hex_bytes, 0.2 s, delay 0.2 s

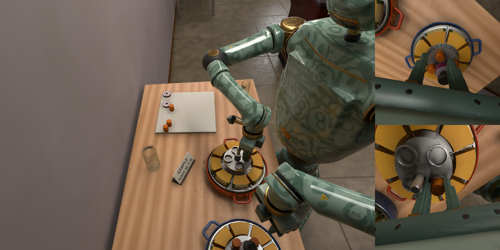R 176 732 495, -1 100 0, 49 0 87, 24. L 172 640 213, 0 100 0, 32 0 -95, 36. Base. Camera 867, -5 75 67, 100 7 0

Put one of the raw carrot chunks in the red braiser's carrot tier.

8027FD7F3800800800ABF800800800800800800AD1800800800
